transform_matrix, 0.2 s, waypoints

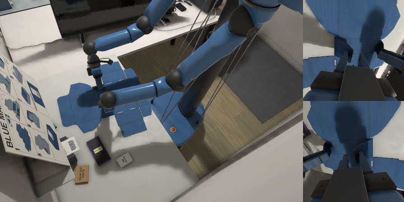R 595 -67 864, 0 43 -90, 0 -90 -43, 35. L 594 70 864, -1 -43 -90, 0 -90 43, 35. Base. Camera 685 654 1877, -28 -44 -85, -92 38 11
right matrix: 1.000 -0.001 -0.001 0.595 0.000 -0.901 0.434 -0.067 -0.002 -0.434 -0.901 0.864; gripper: 0.035
left matrix: 1.000 -0.001 -0.005 0.594 -0.004 -0.901 -0.433 0.070 -0.004 0.433 -0.901 0.864; gripper: 0.035
base: 0.000 0.000 0.000

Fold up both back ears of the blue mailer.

right matrix: 1.000 0.000 -0.001 0.594 0.000 -0.899 0.437 -0.049 0.000 -0.437 -0.899 0.841
left matrix: 1.000 0.003 -0.004 0.594 0.001 -0.901 -0.434 0.053 -0.005 0.434 -0.901 0.842
